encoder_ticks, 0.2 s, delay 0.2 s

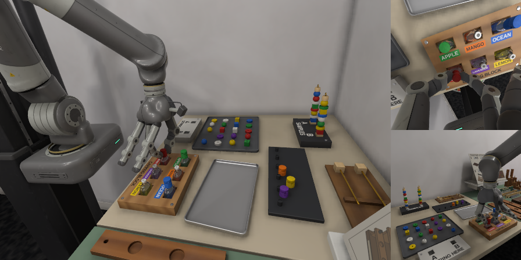R joints 94 18 105 138 -42 62 130, 376 8 68, -3 -7 -100, -46 -89 7, 12, tips 0 -18 175, 30 124 158, 0 17 177, -30 125 157. Torso joints 609. Base. Camera 606 -521 391, -20 88 -43, 98 17 -11
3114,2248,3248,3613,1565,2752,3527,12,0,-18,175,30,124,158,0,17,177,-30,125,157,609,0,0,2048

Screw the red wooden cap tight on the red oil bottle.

3111,2288,3263,3622,1511,2766,3413,0,0,11,160,30,127,154,0,-27,151,-30,127,155,609,0,0,2048
